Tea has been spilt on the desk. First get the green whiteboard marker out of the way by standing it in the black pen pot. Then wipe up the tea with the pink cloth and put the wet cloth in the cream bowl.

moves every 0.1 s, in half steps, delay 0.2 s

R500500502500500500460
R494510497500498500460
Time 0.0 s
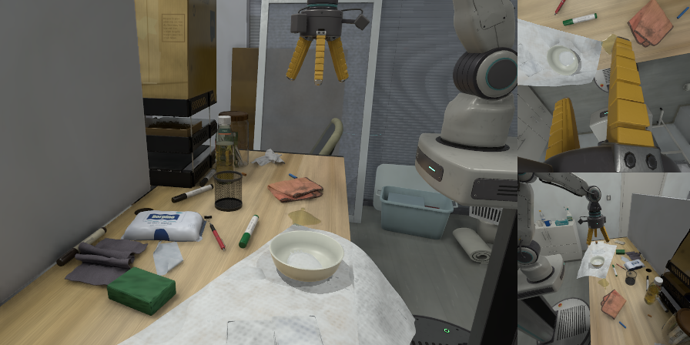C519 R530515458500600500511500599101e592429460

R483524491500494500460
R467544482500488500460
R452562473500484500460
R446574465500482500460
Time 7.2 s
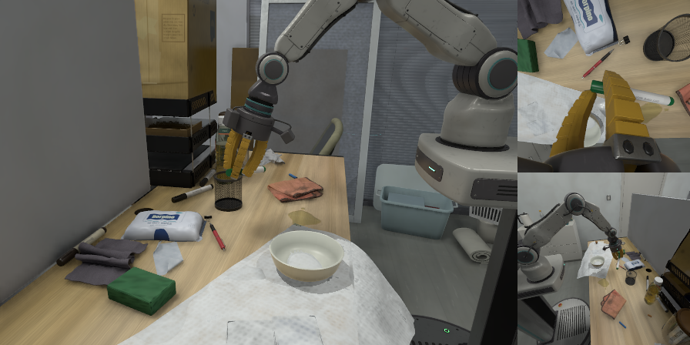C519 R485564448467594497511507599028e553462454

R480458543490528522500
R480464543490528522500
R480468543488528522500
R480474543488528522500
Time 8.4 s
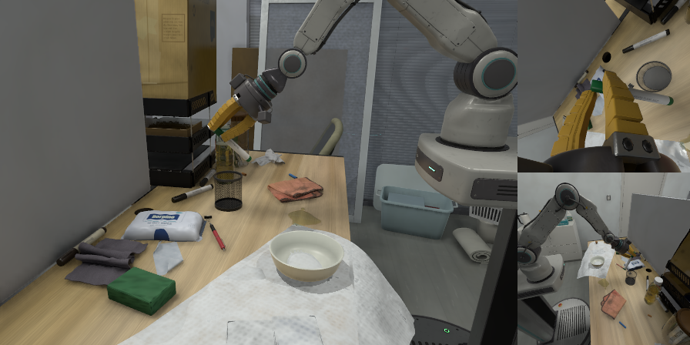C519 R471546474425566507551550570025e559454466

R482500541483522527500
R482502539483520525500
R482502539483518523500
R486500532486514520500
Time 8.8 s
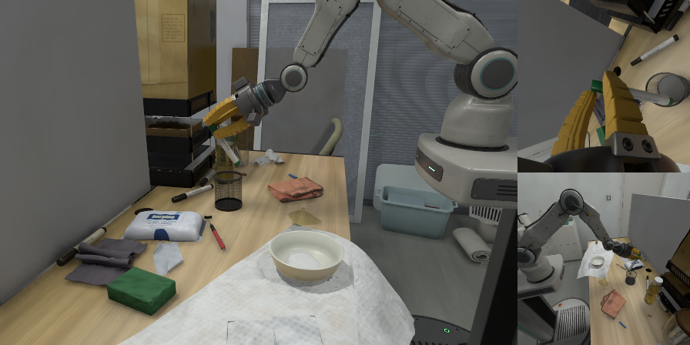C519 R467546482415552512549568554025e555458470

R492500521491510515500
R496500511497504507500
hold
R502500502500500500500
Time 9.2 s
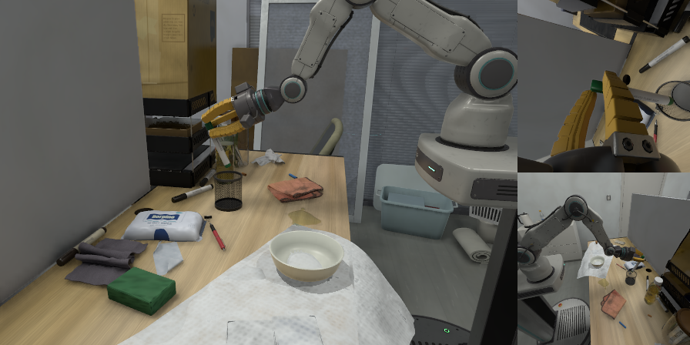C519 R464546488411542515544578543025e552463473

R502500500
hold
hold
hold
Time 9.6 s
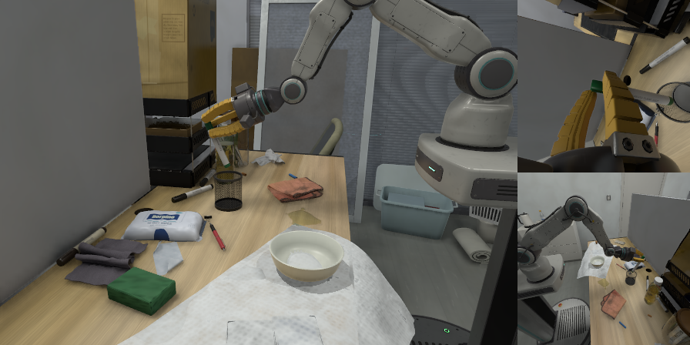C519 R464546488411542515544579543025e552464473

R504516501
R508534501
R510550502
R512556502
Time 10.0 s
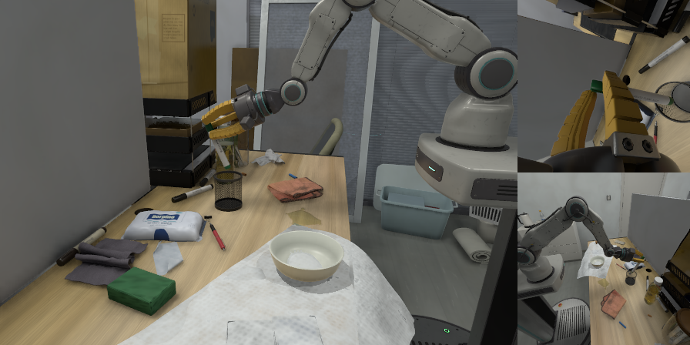C519 R465549488411542515544578543025e552464473

R512560500
R512560500
R512556500
R510550502498502502500
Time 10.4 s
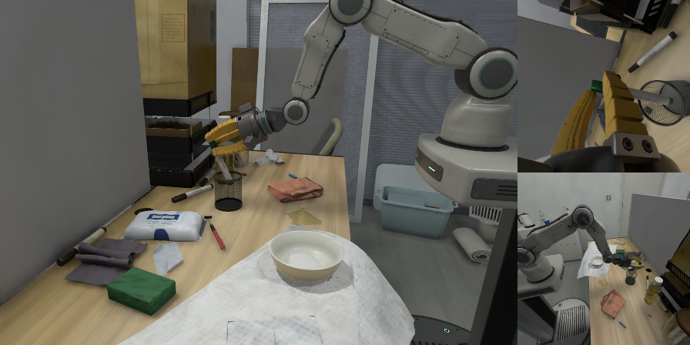C519 R467561488411542516544578543025e548473474

R508536501
R506526501500500500500
R506520501
R504516501
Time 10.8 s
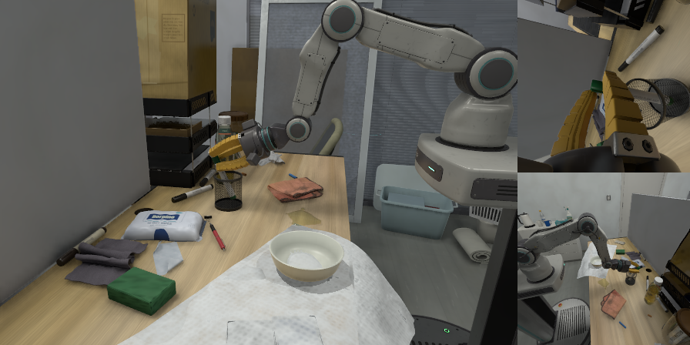C519 R469571488410542516544579543025e544482475

R504510501
hold
hold
hold
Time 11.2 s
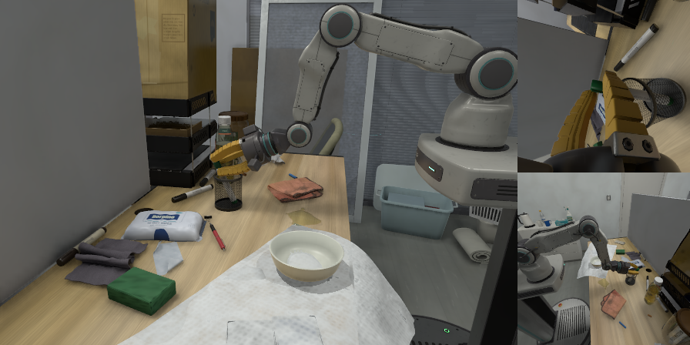C519 R469573488410542516544579543025e543484475

R500498500500500500513
hold
hold
hold
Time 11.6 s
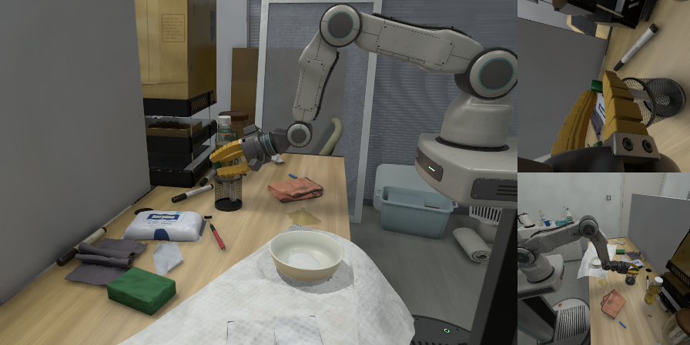C519 R469573488410542516544579543025e543484475

hold
hold
hold
hold
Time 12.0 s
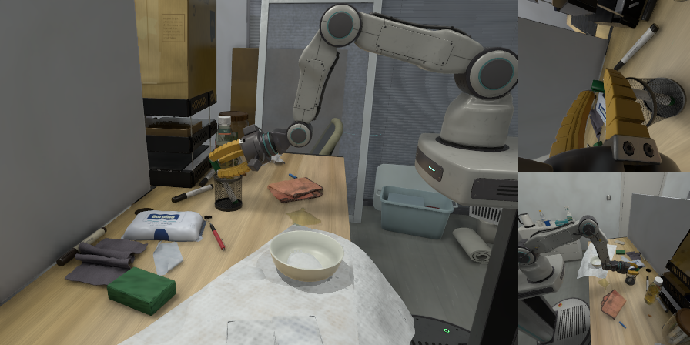C519 R469573488410542516544579543035e543484475

R512484500498500498500
R525468499499500496500
R539456499502500490500
R550456503505498485500
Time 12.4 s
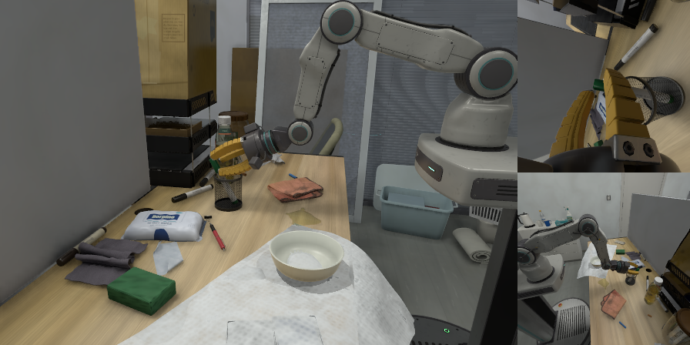C519 R471571488411543516545579542035e544483475

R557464513510496478500
R561476522516494470500
R560484528517492466500
R560490530517490465534
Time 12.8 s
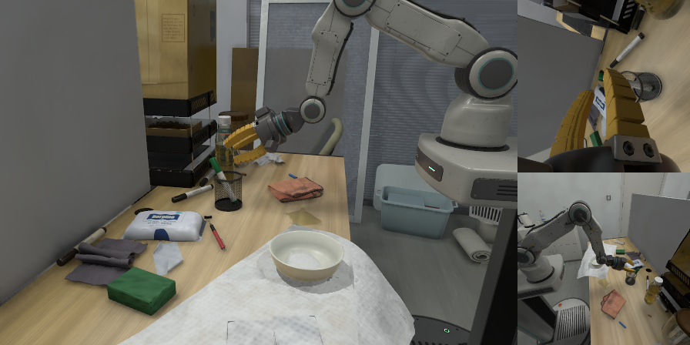C519 R483562490418555517556567549035e552465476

R557496531515488464500
R555502533513488464500
R553504534513488466500
R553506534511486465500
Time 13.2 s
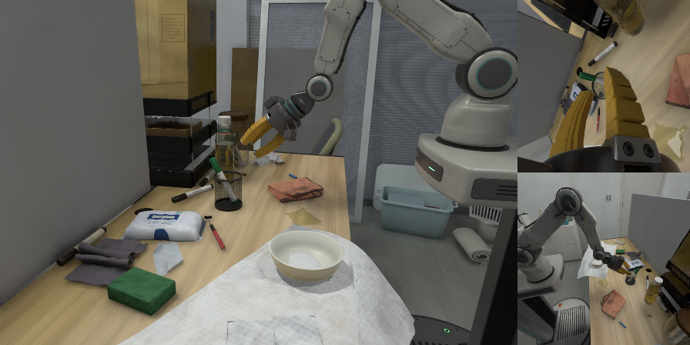C519 R494561495431570518565548559042e558457478

R553510534509484465500
R552512536507484465500
R550514536505484464500
R550518536502482466500
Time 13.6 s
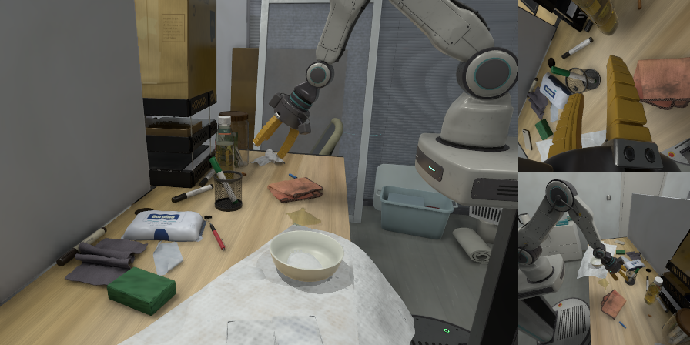C519 R505563501449584517567526570070e563452481

R549522534500480465500
R547524531498480465500
R545528529496480467500
R546530527494480468500
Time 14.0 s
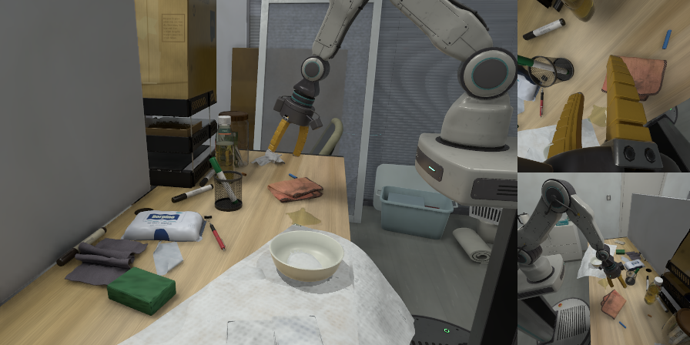C519 R515567508470595513561508579070e565452486

R542534524491478470500
R537534521489480471500
R529528518490484478500
R518518512492490486500
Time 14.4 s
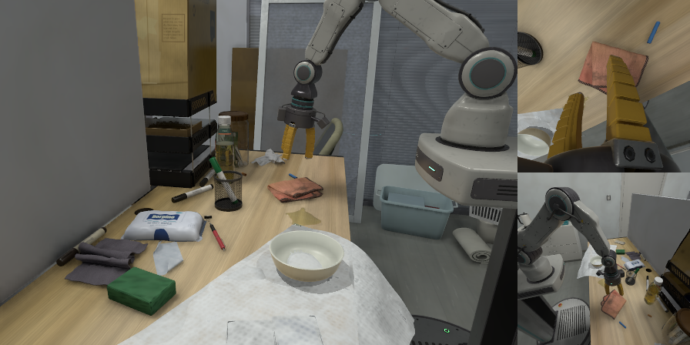C519 R525574514493600504547500588070e563459494

R509508504497494493500
R504504501498498498500
hold
hold
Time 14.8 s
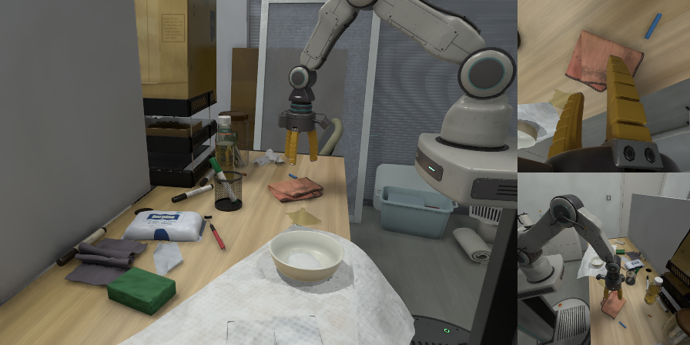C519 R528577515500600500542500591070e562462496

hold
hold
hold
R498500498
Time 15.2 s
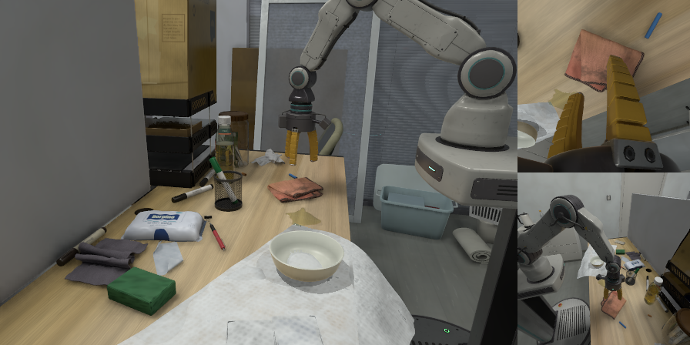C519 R528577515500600500542500591070e562462496

hold
hold
hold
R500514502
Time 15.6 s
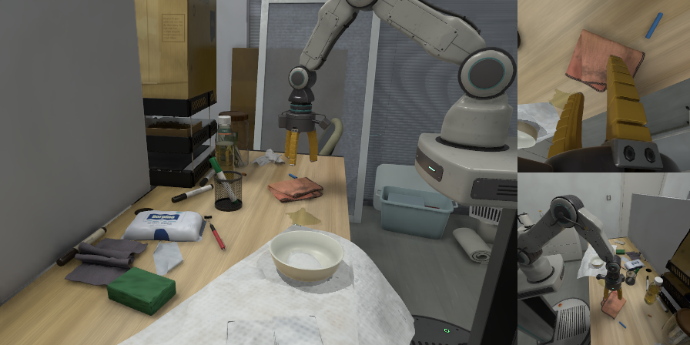C519 R528577515500600500542500591070e561462496

R500532502
R497556504
R497570504
R500572502
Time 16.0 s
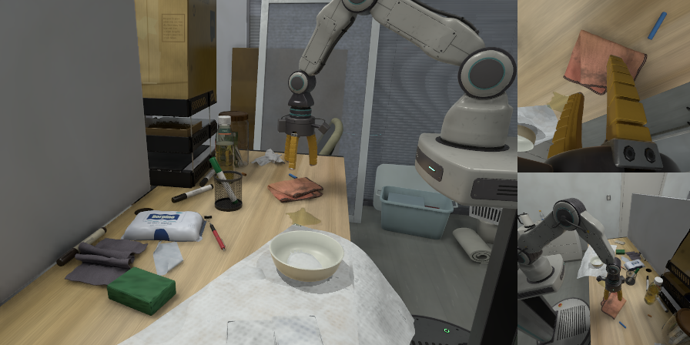C519 R528582515500600500542500591070e560464497

R500562502
R500546502
R498532502
R500524500
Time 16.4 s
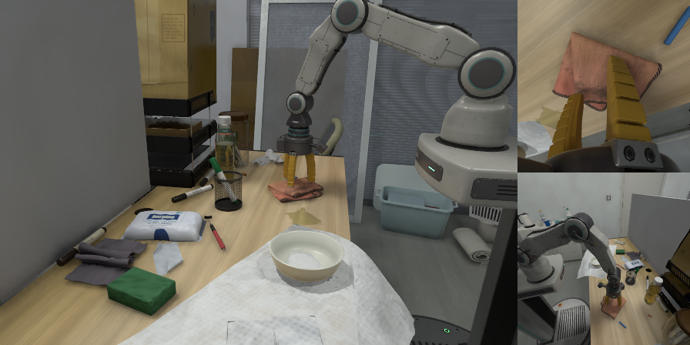C519 R527596516500600500542500591070e555476500

R500520500
R500512500
hold
R500506500500500500490
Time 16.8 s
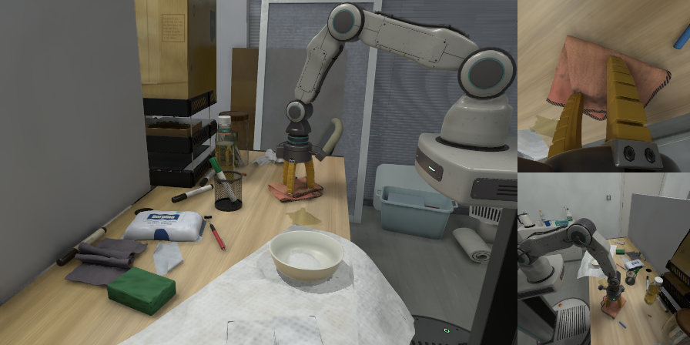C519 R527601516500600500542500591070e554481501

R500506500500500500490
R500506500500500500490
hold
hold
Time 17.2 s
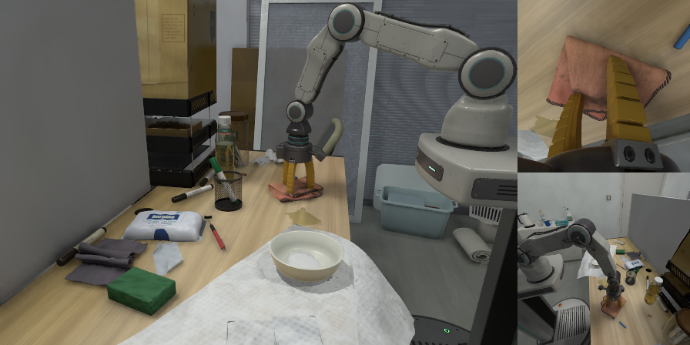C519 R527601516500600500543500591069e554481501

R502506498500500500490
R502506498500500500490
R502506498500500500490
R502508498500500500490
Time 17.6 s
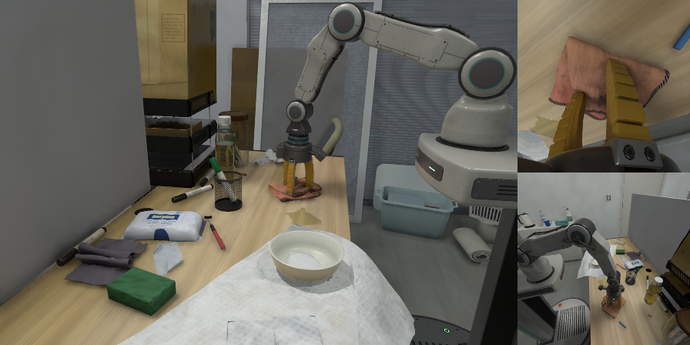C519 R527601516499600500543500591062e554481501

R502508498500500498490
R502508500498500498490
R502508500500500500490
R502508498500500500490
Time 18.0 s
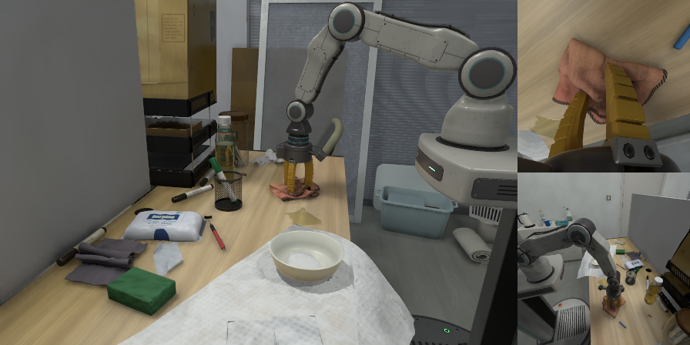C519 R527601516500600500542500591046e554481501

R502506498500500498490
R502506498498500498490
R502506498500500500490
R504506499500500500490
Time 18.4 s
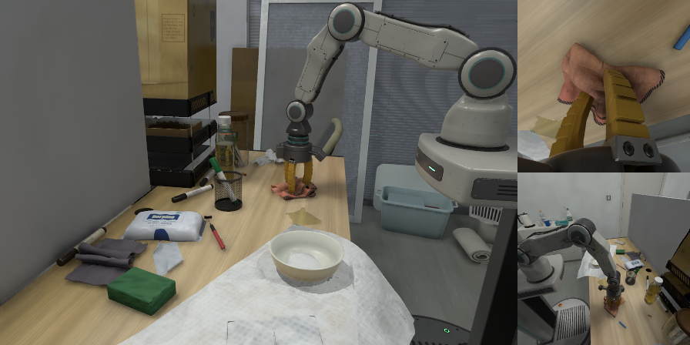C519 R527601516500600500542500591031e554481501

R504506499500500500490
R502506500498500498490
R502506500498500498490
R502506500500500500491
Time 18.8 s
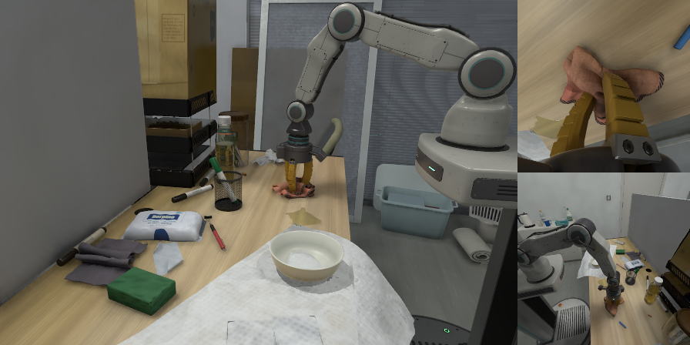C519 R527601516499600500542500591020e554481501

R502506498500500500492
R502506498500500500492
R502506498500500498493
R502506498498500498493
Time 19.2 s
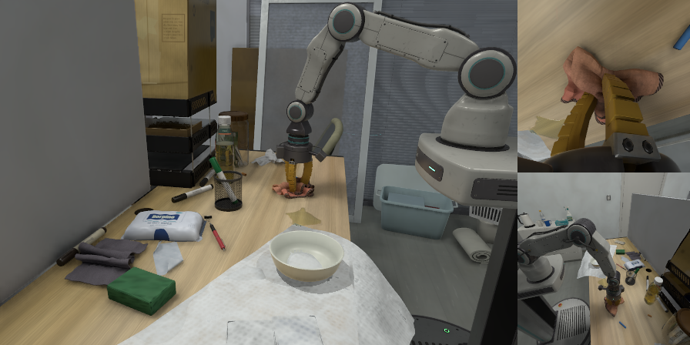C519 R527601516499600500542500591017e554481501

R502506498498500498493
R502506498500500500494
R502506500500500500494
R502506500500500500494
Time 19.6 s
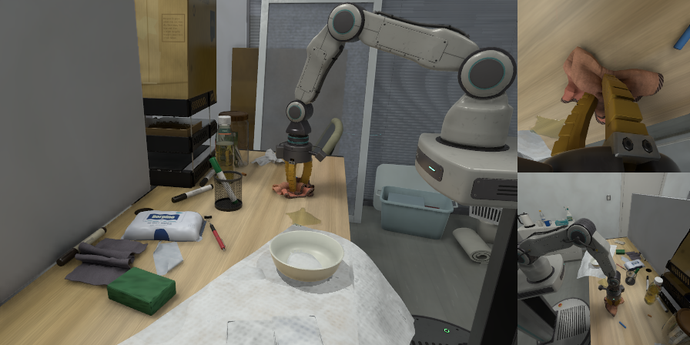C519 R527601516500600500543500591016e554481501

hold
hold
R501488492498496498500
R502468480498492498500
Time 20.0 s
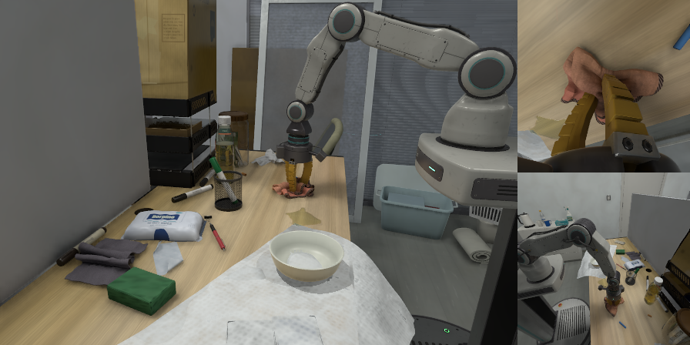C519 R527601516499600501543500590016e554481501

R499444461500482500500
R498432445500474500500
R497442430500466498500
R496464422498464498500
